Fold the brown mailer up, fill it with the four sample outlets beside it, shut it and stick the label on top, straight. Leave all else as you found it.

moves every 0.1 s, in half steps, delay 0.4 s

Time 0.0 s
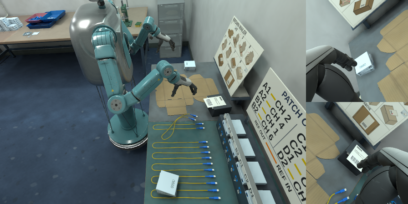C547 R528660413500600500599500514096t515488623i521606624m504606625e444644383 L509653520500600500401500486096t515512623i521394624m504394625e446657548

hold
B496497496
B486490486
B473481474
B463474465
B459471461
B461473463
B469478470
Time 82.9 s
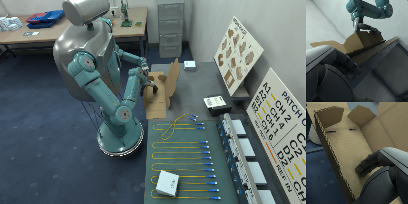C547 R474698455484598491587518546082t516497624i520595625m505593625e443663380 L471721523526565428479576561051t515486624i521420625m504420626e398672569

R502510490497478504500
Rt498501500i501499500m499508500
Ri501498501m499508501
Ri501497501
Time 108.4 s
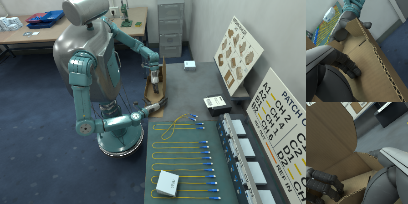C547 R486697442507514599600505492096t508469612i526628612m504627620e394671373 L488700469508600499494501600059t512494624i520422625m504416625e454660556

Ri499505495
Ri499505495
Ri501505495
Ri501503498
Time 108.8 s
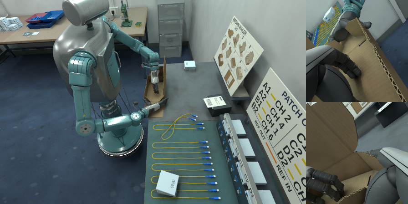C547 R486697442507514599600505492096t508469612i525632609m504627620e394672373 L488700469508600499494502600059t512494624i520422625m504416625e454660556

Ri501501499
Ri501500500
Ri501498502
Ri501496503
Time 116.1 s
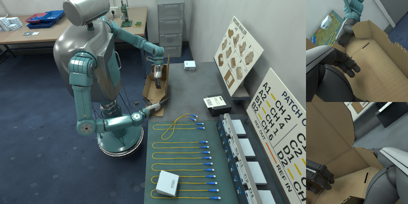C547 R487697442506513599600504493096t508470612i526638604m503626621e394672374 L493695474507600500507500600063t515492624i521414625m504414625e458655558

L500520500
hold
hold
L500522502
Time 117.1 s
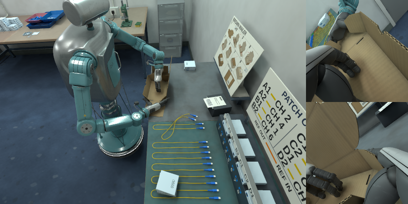C547 R487697442506514599600505493096t508470612i526638604m501627620e395672374 L493700473508600499507501600064t515494624i521415625m504414625e457657557

R508498510504498499500i498496504m507501500 Lt501495501i500494500
R510500510502496498500i497496503m509501499
R511500508502496498500i498499501m505501500 Lt501495500
R509500506502496500500i499499501m499500500 L499528504502498500500t501498500i500496500
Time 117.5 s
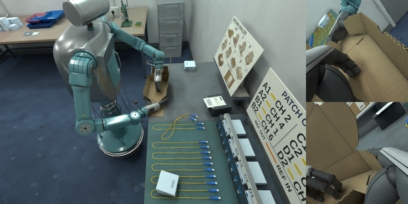C547 R487696443512513598599503487096t506469611i526638604m501626621e392673376 L493700473507600498508501600064t514495624i521416625m504414625e457657557

R509500504502496500500i499499501m496500500 L499528504502494500500t501495500i500501500m500502500
R511500504502494498500m496499500 L497526504502492500500t501490500i500505500m500503500
R514500502500492498500i498499501 L497526506502490502500
R514502501500492500500i499499501 L497526506502490502500t502492500i500503500
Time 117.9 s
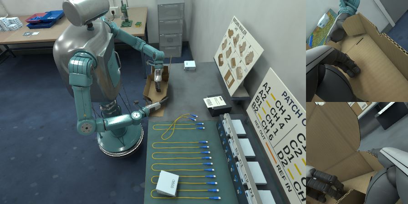C547 R488696444509512599600503491096t506468610i524634607m509628620e395673375 L493700473507600499508501600064t515494625i521416625m504414625e457657557

R514500501502492500500i499499501m499500500 L497526504502490502500t503494500i500502500m500499500
R512500502500492500500 L497526504502490500500t504495500i499501500
R512500500500494498500 L497526506504492501500t505496501i499500501
R508504499504496499500 Lt506497501i499499501m500499500
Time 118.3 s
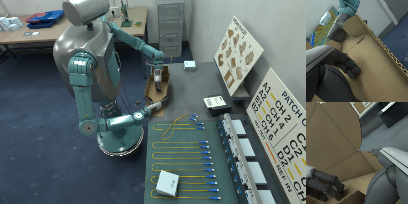C547 R489696444504512599600503496096t507468611i523632609m505627620e398673375 L493700473508600499503501600063t512494624i521416625m504416625e456657558

R506506501506500501500
R506508501508500499500 L499526504504498503500i500498500m500499500
R504510501510500500500 Lt505499500
hold
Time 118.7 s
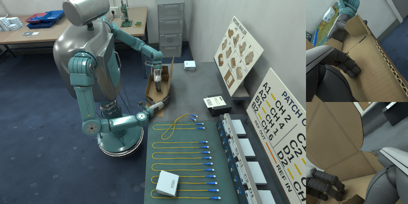C547 R491696444498512599600503501096t507468611i522631609m504627620e402673375 L493700473508600499497501600062t510494624i522417625m504416625e455658559

hold
hold
R496506499507504497500 Lt505499501m500499500
R489504494503508496500 Lt505501501i499496501m500497500
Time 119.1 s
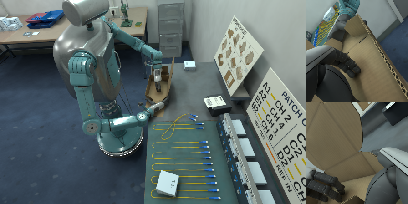C547 R491696444498511599600504501096t507468611i522631609m504627620e402673375 L493700473508600499497501600062t510493624i522416625m504415625e455658559

R483502491501512496500 Lt505505501i499492501m500494500
R483500491502514498500i499499500 L499524506t505507500i499489500m500492500
L502514502504506503500t505507500i499488500
L505504495504512501500t506509500i499486499
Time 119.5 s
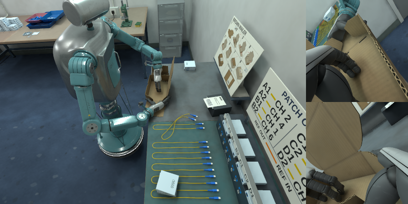C547 R490696444500512599600504500096t508469611i522631609m504627620e400673374 L493700473508600499497501600063t510494624i522417625m504414625e455658559

R502500500502502498500 L511498482503516496500i500485499
L517494473502516490500t501501500i500490499
L520494467499514486500t499499500i500499500
R500500500 L523498465497514483500t499498500i500504501
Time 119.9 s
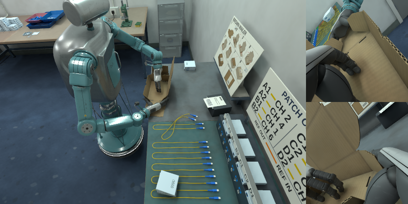C547 R488696442506513599600504493096t508470612i521630610m504627620e395673375 L493700473507600499499501600071t513497624i521415626m504407625e456658559

L523500463497514481500i500505501
L525502464497512481500
L523502463497512481500i500502500
L523502465497512483500
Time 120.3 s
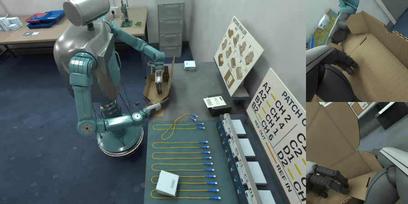C547 R488696442507512599600503492096t508470612i521630609m504627620e395673375 L496699468513599498510500599083t516502624i521400625m504406625e459657553

R506502499500498500500 L520502479498506489500
R513502498 L516500493
R519500497500498500500 L514500499500498498500
R521500498502496500500 L516500499500496500500
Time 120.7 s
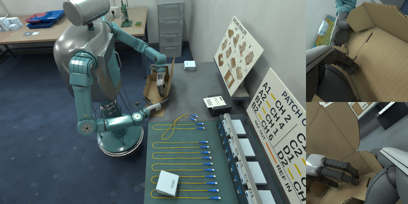C547 R488696442507512599600503492096t508470612i521630609m504627620e395673375 L502699460526596494520500598080t515501624i521405626m504406625e462656547

R519500497 L516502499500496500500
R514500499500498500500 L512502502500496502500
R510500500500498498500 L496500520501492508500
L479498535501488514500
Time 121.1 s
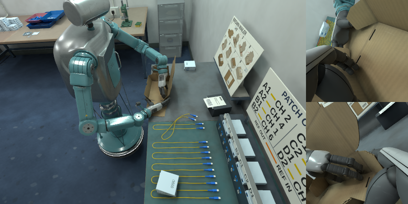C547 R491696442505512599600503494096t508470612i521630609m504627620e399673375 L506699457530595493522500598080t515501624i521406625m504406625e463656544

L472498544503486519500
L472500544502486521500
L472498542502486521500
L472500542502486521500
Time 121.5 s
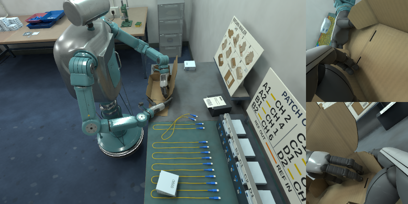C547 R493696441504512599600503496096t508470612i521630609m504627620e401673375 L507699458528596494519500598080t515501624i521406625m504406625e463655544

L480508531503490515500
L489516516503494509500
L495520505
L497524504
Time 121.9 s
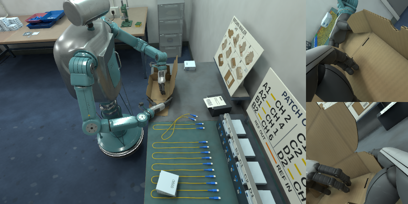C547 R494696441504512599600503496096t508470612i521630609m504627620e401673375 L501699468515599498508501600080t515501624i521406625m504406625e460656552

R500502500 L499526504
Li501499500
hold
hold
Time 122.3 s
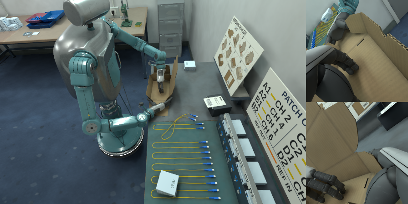C547 R493696441504512599600503496096t508470612i521630609m504627620e401673376 L498700472508600499503501600080t515501624i520406625m504406625e458657555

hold
Li502499500
Rt500499500m500501500 Lt501499501
Ri500502499m500502499 Li502498500
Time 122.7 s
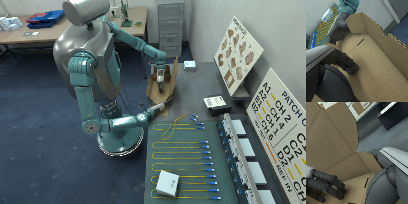C547 R493696441504512599600503496096t508470612i521630609m504627620e401673375 L498700472508600499503501600080t515501624i521406625m504406625e458657555

Rt500499498i500503497m500502498 Lt500498501
Rt499497497i500503497m500503498
Rt502496495i500505494m500503495
Rt504496496m500505491 Lt500499500
Rt505497497i500500498m500504491
Rt507498498i500496502m500500494
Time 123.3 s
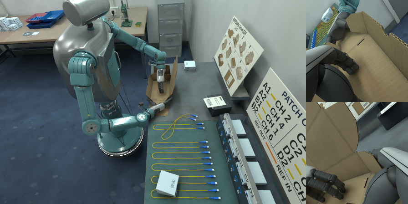C547 R493696441504512599600503496096t508469611i521633608m504629619e401673375 L498700472508600499502500600080t515501625i521406625m504406625e458657555

Rt506499498i500494503m500499496
Rt506499499m500498498
Ri500497502
hold
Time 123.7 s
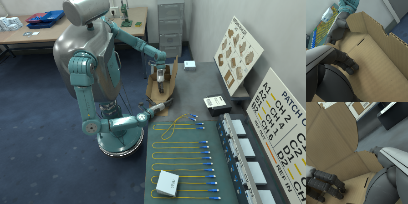C547 R493696441504512599600503496096t511464607i521635604m504633610e401673375 L498700472508600499502500600080t515501625i521406625m504406625e458657555

R499500504
R494500509502504500500
R493500515t500501500i501500500 Lt499498499i501498500
R499502518t499501500
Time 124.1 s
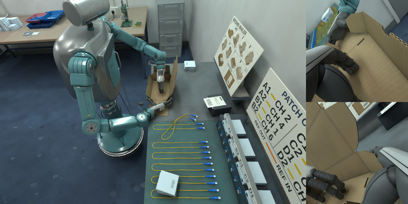C547 R493696441504512599600503496096t517463605i521630607m504631608e401673375 L498700472508600499502501600080t515501625i521406625m504406625e458657555

R503502517500500500500t498501501
R506502513 Lt499498500
R507500507
Rt499501501
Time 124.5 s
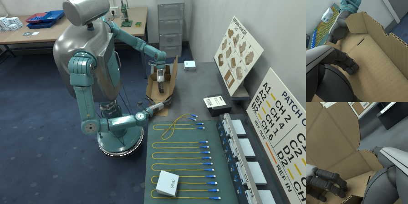C547 R492696443505512599600503494096t517463605i521631606m504631608e399674376 L498700472508600499502501600080t515501624i521406625m504406625e458657555

Ri500498501 Lt499498501
hold
Ri500498501
Rt491507507i501504497m500496506
